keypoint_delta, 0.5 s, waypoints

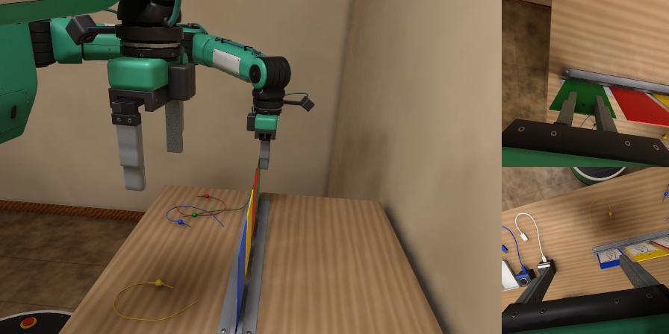R -106 169 423, 0 100 0, 17 0 99, 110. L 46 332 841, 0 100 0, -10 0 -100, 30. Camera 465, 2 38 92, 100 -4 0

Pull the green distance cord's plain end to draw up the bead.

R500500500 L500500500502500529496500470
